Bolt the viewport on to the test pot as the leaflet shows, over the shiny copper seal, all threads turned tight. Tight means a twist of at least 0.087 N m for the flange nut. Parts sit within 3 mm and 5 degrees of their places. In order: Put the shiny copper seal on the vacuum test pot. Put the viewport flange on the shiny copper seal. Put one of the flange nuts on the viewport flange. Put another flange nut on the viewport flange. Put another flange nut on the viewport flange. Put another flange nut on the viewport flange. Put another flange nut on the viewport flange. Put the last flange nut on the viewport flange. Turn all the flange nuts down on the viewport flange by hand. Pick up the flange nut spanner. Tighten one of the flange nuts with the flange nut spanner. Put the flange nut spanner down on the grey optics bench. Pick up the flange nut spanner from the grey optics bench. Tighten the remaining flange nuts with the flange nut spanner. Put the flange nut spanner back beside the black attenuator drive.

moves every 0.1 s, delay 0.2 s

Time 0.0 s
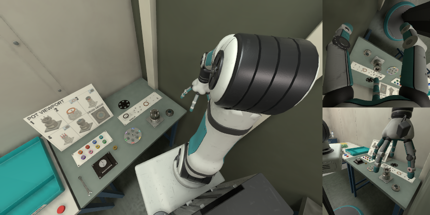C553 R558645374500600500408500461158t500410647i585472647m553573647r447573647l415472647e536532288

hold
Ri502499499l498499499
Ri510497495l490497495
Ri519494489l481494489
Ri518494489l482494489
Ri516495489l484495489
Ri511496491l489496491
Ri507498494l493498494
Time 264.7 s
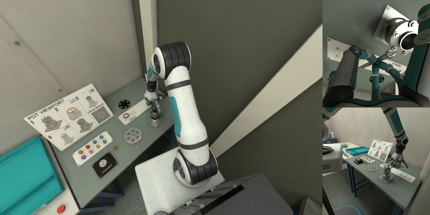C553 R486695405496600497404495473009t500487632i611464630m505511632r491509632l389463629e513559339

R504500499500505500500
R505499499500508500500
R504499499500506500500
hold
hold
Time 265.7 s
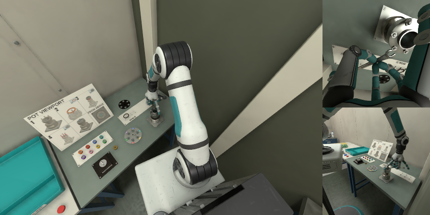C553 R488695405496600497401495488009t500487632i611464630m505511632r491509632l389463629e514559339

hold
R499499497499493500500
R497499497499488500500
R497500497500491500500
R499500498
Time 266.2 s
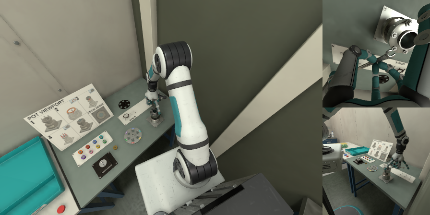C553 R488695405496600496402495482009t500487632i611464630m505511632r491509632l389463629e514559339

R500499500
R500499502
R498499505
R497499506
hold
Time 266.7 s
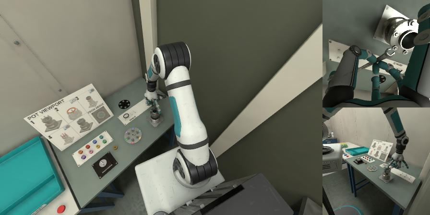C553 R486695406496600496403496477008t500487632i611464630m506511632r492509632l389463629e513560340

hold
hold
R502495498500498499500
R503491495500498498500
R510490493500502498500
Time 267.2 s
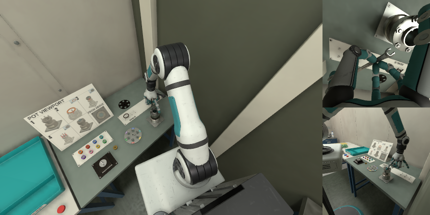C553 R486695407497600496403496476008t500487632i611464630m506511632r492509632l389463629e513560341

R518493493500506499500
R522497495500509500500
R522502496499511500500
R515505498499507500500
R506506499
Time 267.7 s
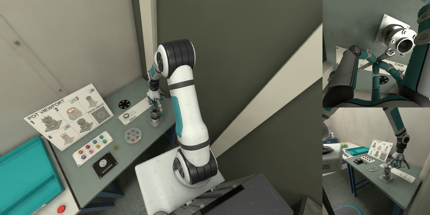C553 R493692404498600496401498485008t500487632i611464630m506511632r492509632l389463629e515557338

R501504499
hold
hold
hold
R501500499500501496500
R501501498500501493500
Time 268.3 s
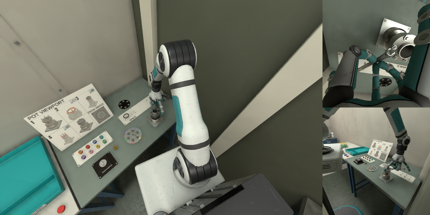C553 R495694404498600496401498489008t500487632i611464630m506511632r492509632l389463629e517557339

R500501498500500494500
R501500497500500496500
R502499496500500498500
R503499495
R504499495500502500500
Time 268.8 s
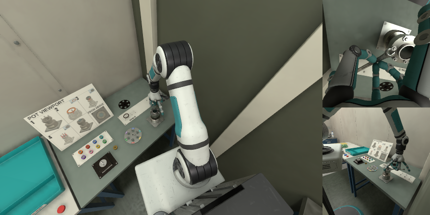C553 R496695403507600495401506490008t500487632i611464630m506510632r492509632l389463629e514558339

R505500495500506500500
R506500497500511500500
R506499498500513500500
R505499499500509500500
hold
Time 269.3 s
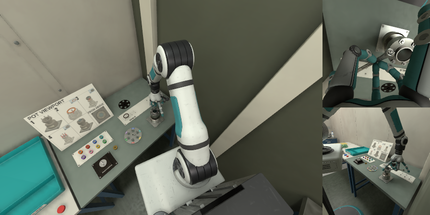C553 R497695401507600495400507499009t500487632i611464630m506511632r492509632l389463629e515558338

hold
hold
R503499498500504500500
R504499498500508500500
R505499498500510500500
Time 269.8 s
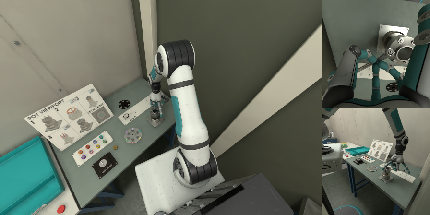C553 R498695401506600494401507507009t500487632i611464630m506511632r492509632l389463629e516557339

R505499498500509500500
R504500498500505501500
hold
Rm501498499
hold
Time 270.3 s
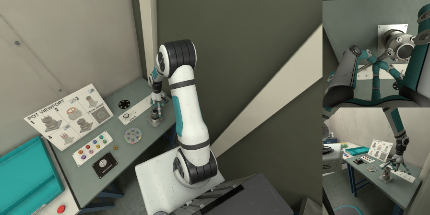C553 R500695401505600494402506521009t500487631i611464630m506511633r492510632l389463629e517557339

R502499499499501500500
R504499498499507500500
R506499498500511500500
R505499498500508500500
hold
hold
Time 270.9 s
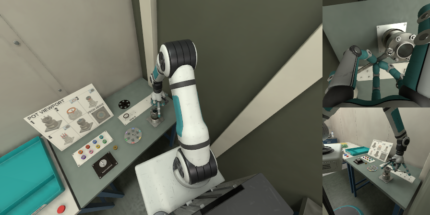C553 R501695401504600493405506529009t500488631i611464630m507511633r493510632l389463629e517557339

R503500498500504500500
R504500497500507500500
R504499497500505500500
R503499498500502500500
R502500498
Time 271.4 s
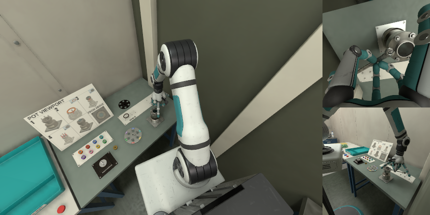C553 R501695400504600493408506538009t500488631i611464630m507511633r493510632l389463629e518557339

hold
hold
R503499497500504500500
R505499497500508500500
R504500497500506500500
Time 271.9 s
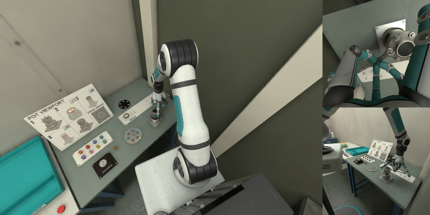C553 R501695400504600493408506539009t500488631i611464630m507511633r493510632l389463629e518557339

hold
hold
R504499497499504500500
R505499497499508500500
R504500497500506500500
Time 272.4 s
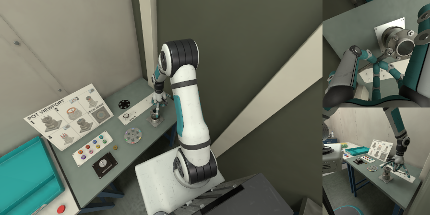C553 R502695400503600493411506546009t500488631i611464630m507511633r493510632l389463629e518557338

hold
hold
R500499499500493500500
R498499500500487500500m501498499
R498499500499490500500
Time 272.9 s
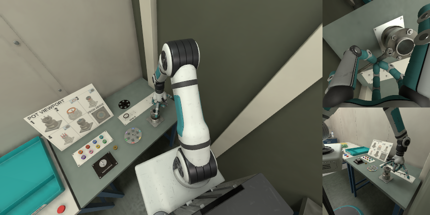C553 R503695400503600492415506552009t500488631i611464630m507512633r493511633l389463629e519556338

hold
R501500501
R502499503
R502499506
R502499507
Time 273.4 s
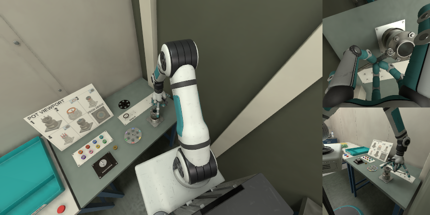C553 R502695400504600492409507541009t500487631i611464630m507511632r493509632l389463629e518557339

hold
R502499500
hold
hold
R501495500500500501500
